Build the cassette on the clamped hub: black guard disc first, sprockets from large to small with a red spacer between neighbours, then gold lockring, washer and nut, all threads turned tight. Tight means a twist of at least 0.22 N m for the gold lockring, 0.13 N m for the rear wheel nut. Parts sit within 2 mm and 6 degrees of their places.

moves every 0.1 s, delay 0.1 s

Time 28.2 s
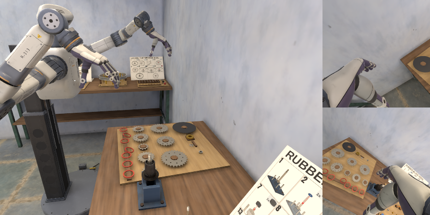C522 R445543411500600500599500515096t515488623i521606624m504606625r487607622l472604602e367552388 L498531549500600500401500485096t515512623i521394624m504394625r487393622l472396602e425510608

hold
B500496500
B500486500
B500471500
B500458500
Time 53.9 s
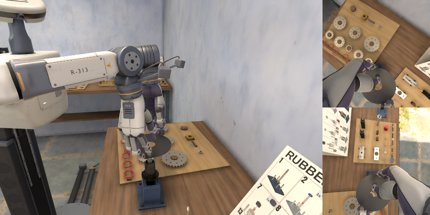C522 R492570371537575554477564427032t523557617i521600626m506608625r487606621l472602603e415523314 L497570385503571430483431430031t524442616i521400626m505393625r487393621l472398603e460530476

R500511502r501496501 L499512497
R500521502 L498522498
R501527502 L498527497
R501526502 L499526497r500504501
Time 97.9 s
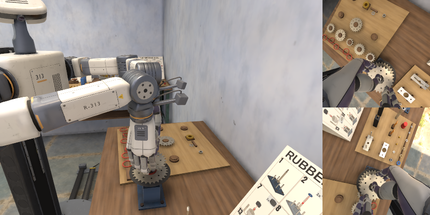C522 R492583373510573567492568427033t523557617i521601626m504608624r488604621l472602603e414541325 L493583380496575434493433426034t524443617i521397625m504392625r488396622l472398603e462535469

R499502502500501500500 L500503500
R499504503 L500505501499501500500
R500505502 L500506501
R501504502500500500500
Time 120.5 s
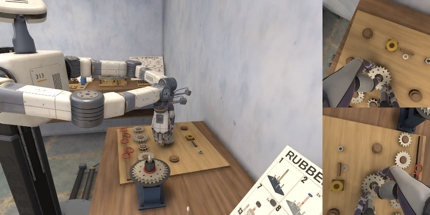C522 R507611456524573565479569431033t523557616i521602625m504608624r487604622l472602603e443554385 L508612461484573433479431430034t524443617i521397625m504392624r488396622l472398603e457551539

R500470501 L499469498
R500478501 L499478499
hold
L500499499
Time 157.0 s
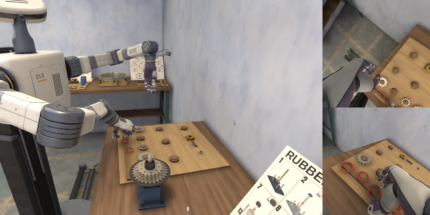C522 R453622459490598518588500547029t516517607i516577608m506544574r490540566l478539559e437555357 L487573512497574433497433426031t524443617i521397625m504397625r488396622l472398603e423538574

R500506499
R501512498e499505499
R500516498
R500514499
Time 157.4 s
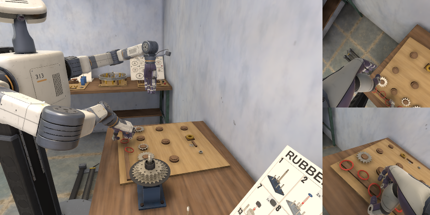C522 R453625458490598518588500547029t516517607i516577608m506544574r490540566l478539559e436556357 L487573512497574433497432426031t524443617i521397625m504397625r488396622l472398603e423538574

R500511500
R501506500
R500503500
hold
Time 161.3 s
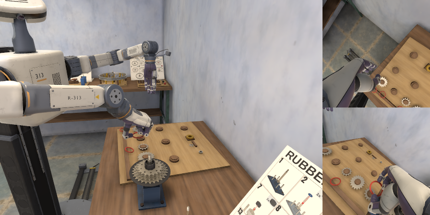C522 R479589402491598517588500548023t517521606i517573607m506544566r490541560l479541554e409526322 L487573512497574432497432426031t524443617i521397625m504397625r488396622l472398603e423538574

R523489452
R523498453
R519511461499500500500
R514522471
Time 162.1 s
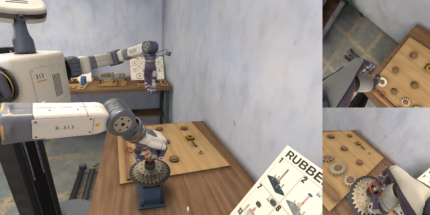C522 R490596377492598516588500548023t517521606i517573607m506544566r490541560l479541554e403534317 L487573512497574433497433426031t524443617i521397625m504397625r488396622l472398603e423539574

R500508500
hold
hold
hold
R499500501499501500500
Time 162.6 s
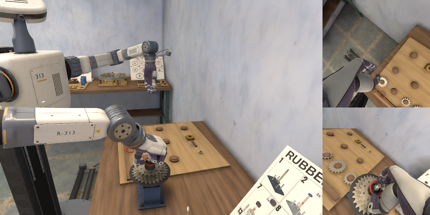C522 R490599377492598516588500548023t517521606i517573607m506544566r490541560l479541554e403535317 L487573512497574433497432426031t524443617i521397625m504397625r488396622l472398603e423539574

R499501501499501499500
R499502501
R500503500
R500503500
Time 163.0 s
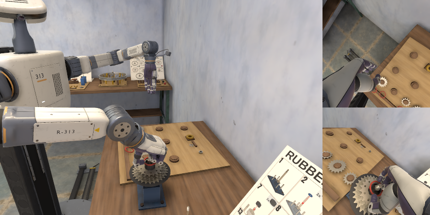C522 R490599378493599515588499547023t517521606i517573607m506544566r490541560l479541554e403535317 L487573512497574433497432426031t524443617i521397625m504397625r488396622l472398603e423539574

R500503500
R500504500
R500506500
R500505500
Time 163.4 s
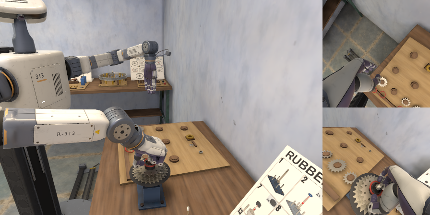C522 R490601378493599515588499547023t517521606i517573607m506544566r490541560l479541554e403535317 L487573512497574433497432426031t524443617i521397625m504397625r488396622l472398603e423539574

R500504500
hold
hold
hold
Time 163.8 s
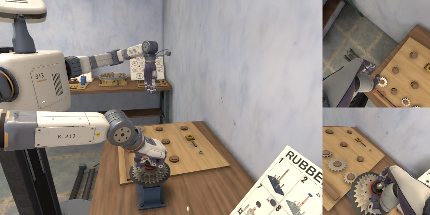C522 R490602378493599515588499547023t517521606i517573607m506544566r490541560l479541554e404536317 L487573512497574433497432426031t524443617i521397625m504397625r488396622l472398603e423539574

Rt499502500i500497500r500501499
Rt500501500i500499500r500500499
Rt500499500i500501500r500499500
Rt500497500i500503500r500500501
Rt499495500i500505499
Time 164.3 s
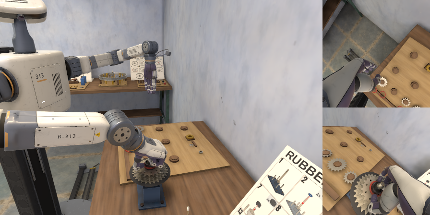C522 R490602378493599515588499547023t516521607i516573608m506544566r490541559l479541554e404536317 L487573512497574433497432426031t524443617i521397625m504397625r488396622l472398603e423539574

Ri499504500m500500503r500500502l500500502
Rt500498500m500500505r500500503l500498503
Rm500500506
R500500500m500500503r500500502l501498503
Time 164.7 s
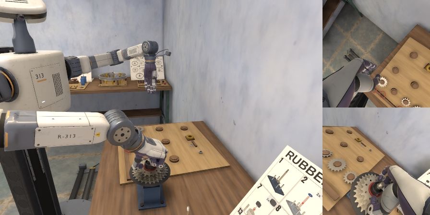C522 R490602378493599515588499547029t516516607i516578608m506544568r490541561l478540555e404536317 L487573512497574433497432426031t524443617i521397625m504397625r488396622l472398603e423539574

R500500500m500500503r500500502l500500502
R500498501m500500503
R500493501m500500504r500500502
R500487501
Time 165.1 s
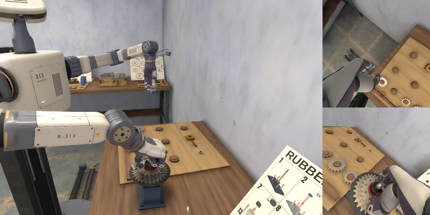C522 R490602377493599515588499547029t516516607i516578608m506543572r490541564l478539558e404536317 L487573512497574433497432426031t524443617i521397625m504397625r488396622l472398603e423539574

R500478500
R500472500m500500499l501500501
R500471500m500500499e497487500
R499475500e497487500
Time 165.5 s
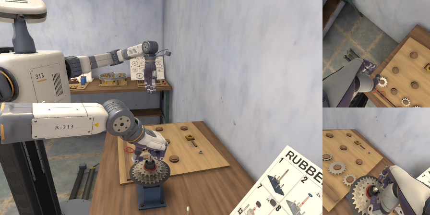C522 R490594378493599515588499547029t516516607i516578608m506544575r490541565l478539558e403533317 L487573512497574433497432426031t524443617i521397625m504397625r488396622l472398603e423539574

R500484500
R500493500
hold
hold
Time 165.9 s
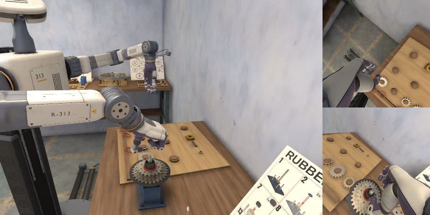C522 R490587378493599515588499547029t516516607i516578608m506544574r490541565l479539559e402530317 L487573512497574433497432426031t524443617i521397625m504397625r488396622l472398603e423539574

Rt500499501i500501502m500500501
Rt501495508i500507510m499501512
Rt502487515i502517516m498513534
Rt498478515i505523513m499544547
Rt498478509i507519507m501558539r500500501
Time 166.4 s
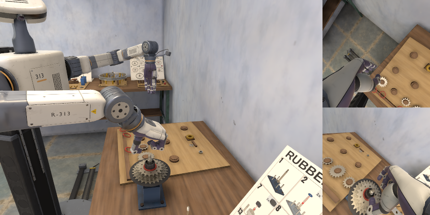C522 R490587378493599515588499547039t517511615i516586618m506544588r490541565l479539559e402530317 L487573512497574433497432426031t524443617i521397625m504397625r488396622l472398603e423539574

Rt499485503m502545518
Rt500494500i504503501m501524502
Rt500497499i502501500m500511499
hold
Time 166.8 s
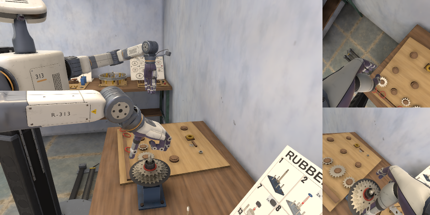C522 R490587378493599515588499547096t516490624i523605624m506600626r490541566l479539559e402530317 L487573512497574433497432426031t524443617i521397625m504397625r488396622l472398603e423539574

hold
R499499508499500500500t499513501i500488501m500488500
R497497518497500499500t500515502i500488501m500488500
R495494530496500498500t500514501i500487500m500489500
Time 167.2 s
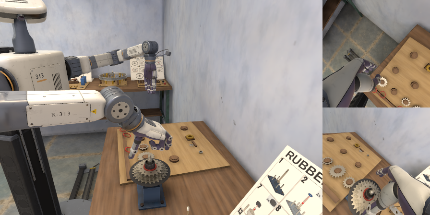C522 R490587378493599515588499547096t515489623i524603625m506604626r490541566l479539559e402529317 L487573512497574433497433426031t524443617i521397625m504397625r488396622l472398603e423539574

R493493539496500498500i500497500m500495500
R492497547497500498500i500495500m500495500e519484518
R491502551497500498500i500496500m500495500e522483522
R491511550496500498500t500501498m500495500
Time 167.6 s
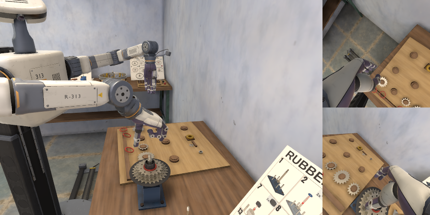C522 R488585393495599509588500547072t515505626i524591626m506592625r490541566l479539559e408524322 L487573512497574433497433426031t524443617i521397625m504397625r488396622l472398603e423539574

R492520546496500498500t500499500i500497500m500496500r500500499
R493531540497500498500t500502500i500499500m500498500r500499500
R494539533497500498500
R495545528497500498500i500501500e524518523
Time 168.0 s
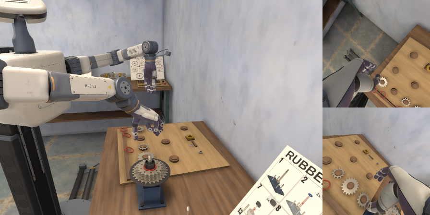C522 R485592411498600504588500547068t515504625i524587625m506587625r490541566l479539559e418522332 L487573512497574433497432426031t524443617i521397625m504397625r488396622l472398603e423539574

R495546525497500498500
R496542522497500498500
R497536518497500498500
R498528512
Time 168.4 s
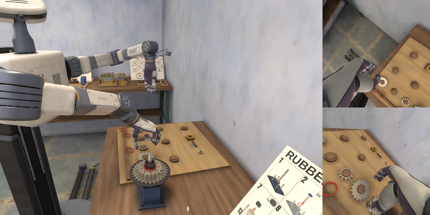C522 R483610421500600500588500547066t515506624i524587625m506587625r490540566l479539559e427531340 L487573512497574433497433426031t524443617i521397625m504397625r488396622l472398603e423539574

R498521508
R499512504
hold
R500500500499500500500
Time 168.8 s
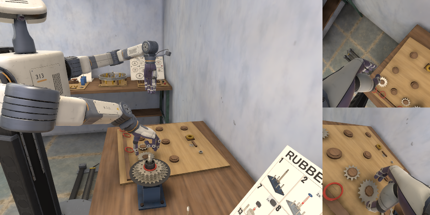C522 R483619425501600498588500547066t515506624i524588625m506587625r490540566l479539559e430538344 L487573512497574433497433426031t524443617i521397625m504397625r488396622l472398603e423539574

hold
hold
R500508499e501502501
R500516499e502509503
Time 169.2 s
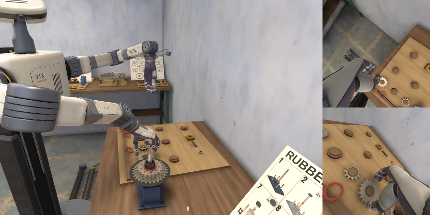C522 R483619425501600497588500547066t515506624i524588625m506587625r490540566l479539559e431538344 L487573512497574433497432426031t524443617i521397625m504397625r488396622l472398603e423539574

R500517499e502510503
R500512500
hold
hold
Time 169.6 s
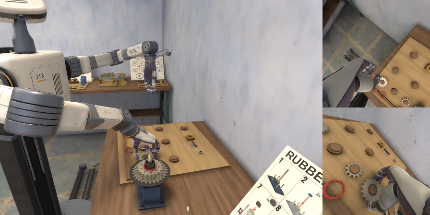C522 R483624425501600497588500547066t515506624i524588625m506587625r490540566l479539559e431541345 L488573512497574433497432426031t524443617i521397625m504397625r488396622l472398603e423539574

hold
Rm501501500
hold
Rt500505500m500495500
Rm500495500
Rt500505500
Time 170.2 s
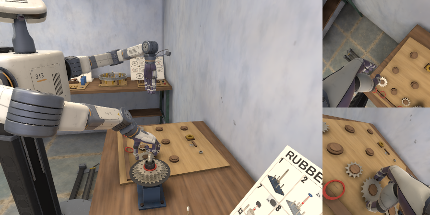C522 R483624425501600497588500547066t515506624i524588625m507588625r490540566l479539559e431541345 L487573512497574433497432426031t524443617i521397625m504397625r488396622l472398603e423539574

Rt500505500m500495500
Ri500497500m500498500
Rt500509500i500495500m500495500r500500498l500500498
Rt500509499i500494500m500495499r500500497
Rt501510499m500494499l500500497
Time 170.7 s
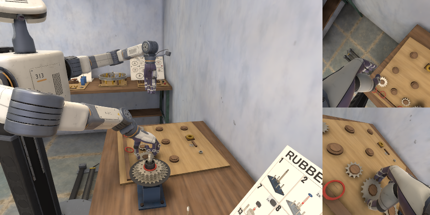C522 R483624425501600497588500547059t515511624i524585625m506585625r491540565l479539558e431541345 L487573512497574433497432426031t524443617i521397625m504397625r488396622l472398603e423539574

Rt501511499i500496500r500500497
R500501499t501512499m500493499r500500497l500500498
R500499499t501513499i499496500m500492499l501501498
R500496500t501515499r500500497l501501498
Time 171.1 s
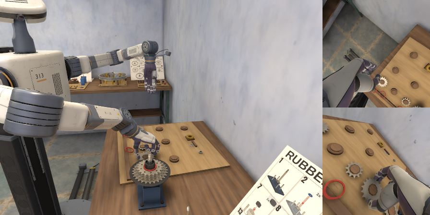C522 R483624425501600497588500547058t515512624i524583625m507586625r491540562l479539556e431541345 L487573512497574433497432426031t524443617i521397625m504397625r488396622l472398603e423539574

R500490500
R500481500t501516498i500495500m500490498r500500497l500500498
R500481500
R500489501
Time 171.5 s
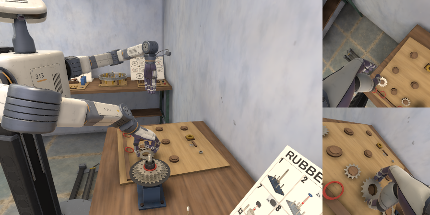C522 R483619425501600497588500547058t515512625i524583626m507586626r491540559l479540553e431538344 L487573512497574433497432426031t524443617i521397625m504397625r488396622l472398603e423539574

Rr499501499l500501498
hold
hold
R501490494500501500500r500501499l500501499
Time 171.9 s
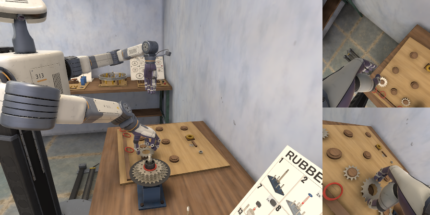C522 R483618425501600497588500547058t515512625i524583626m507586625r490540557l479541551e431537344 L488573512497574433497432426031t524443617i521397625m504397625r488396622l472398603e423539574

R502479487e492483490
R503468481501502500500e487475485
R503463477r500502499e483472482
R504457474501502500500
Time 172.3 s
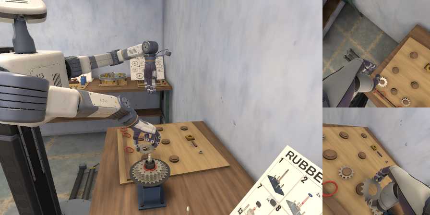C522 R483609420501600498589500545057t515512625i524583626m507586625r490541557l478542551e428531341 L487573512497574433497432426031t524443617i521397625m504397625r488396622l472398603e423539574

R505453471
R506452469
R506454467501501501500
R507460461501502501500e473484479
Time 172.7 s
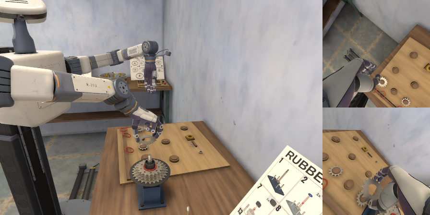C522 R485591408501600499590499544057t515512625i524583626m507586625r490543556l478542551e419521333 L487573512497574432497432426031t524443617i521397625m504397625r488396622l472398603e423539574

R508469455e472492477
R509482449500502500500e473500477
R510495446e476509478
R508510454501502500500e482512483
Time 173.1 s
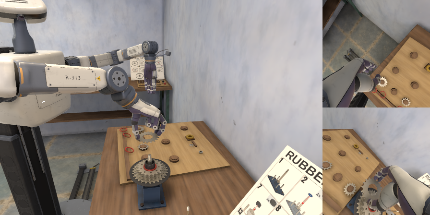C522 R488580390501600500591499542057t515512625i524583626m507586625r490543556l478542551e407517324 L487573512497574432497432426031t524443617i521397625m504397625r488396622l472398603e423539574

R506520465
R504526480500502501500
R502525492
R501521498500501500500
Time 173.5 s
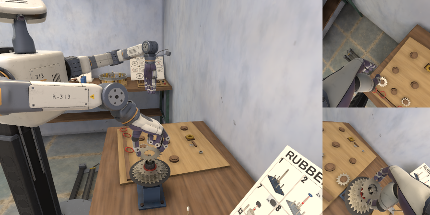C522 R490588377500600501592500540057t515512625i524583626m507586625r490543556l478542551e402523319 L487573512497574433497433426031t524443617i521397625m504397625r488396622l472398603e423539574

R500516500
hold
R499504500
R500500500
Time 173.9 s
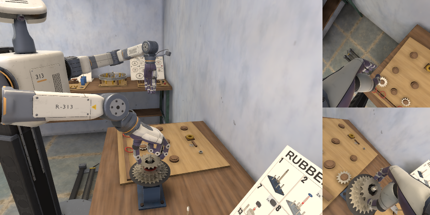C522 R490593377500600501592499539057t515512625i524583626m507586625r490543556l478542551e403526318 L487573512497574433497433426031t524443617i521397625m504397625r488396622l472398603e423539574

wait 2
R500502500
R500503501
R500504501
R501503501
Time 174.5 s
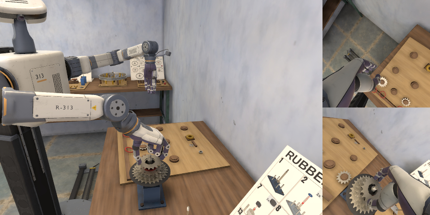C522 R490594377500600501592499539057t515512625i524583626m507586625r490543556l478542551e403526318 L487573512497574433497432426031t524443617i521397625m504397625r488396622l472398603e423539574

hold
R499501500
hold
R499500499
